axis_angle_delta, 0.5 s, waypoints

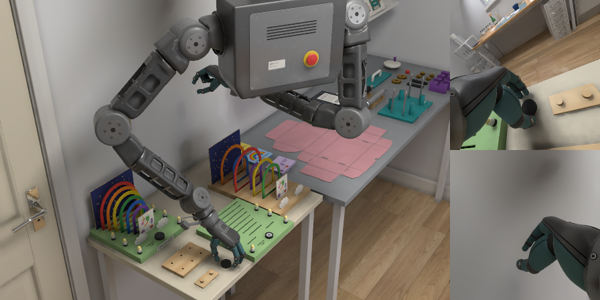R 377 131 403, 51 60 -61, 62 24 75, 11, tips 15 29 124, 15 65 126, 6 44 74, -10 40 66. L -114 217 20, 0 0 -100, 68 73 0, 46, tips 15 -16 124, 23 -77 125, 6 -77 125, -10 -40 66. Base. Camera -1454 685 1244, 82 -29 -50, -35 -94 -3

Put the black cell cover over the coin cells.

right position: 0.0 0.0 0.0; gripper: 1.1; thumb: 0.0 0.0 0.0; index: 0.0 0.0 0.0; middle: 0.0 0.0 0.0; ring: 0.0 0.0 -0.1
left position: 0.0 0.1 -0.6; rotation: 0.94 0.32 -0.07 0.5; gripper: 3.7; thumb: 0.0 -0.5 0.0; index: 0.1 0.5 0.0; middle: 0.0 0.4 0.0; ring: 0.0 0.0 0.0
base: 0.0 0.0 0.0
